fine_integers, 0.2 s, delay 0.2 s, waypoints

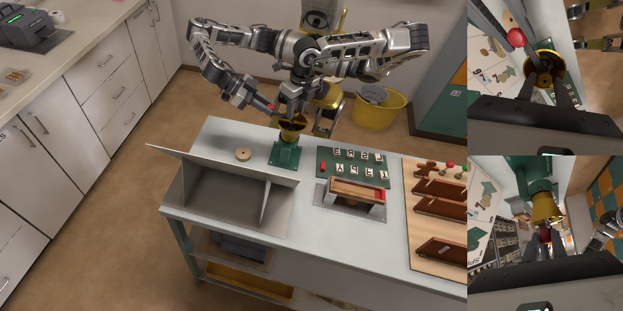R 444 -15 1098, -19 85 -49, -98 -21 0, 23. L 421 66 1097, -1 1 -100, -91 41 1, 37. Base. Camera 1098 236 1713, -54 -32 -78, -49 87 -2
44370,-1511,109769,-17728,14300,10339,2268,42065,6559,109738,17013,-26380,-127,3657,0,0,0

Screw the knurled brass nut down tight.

44382,-1492,109789,-17713,14291,10353,0,42071,6470,109739,26238,-17318,-133,1557,7,-1,0
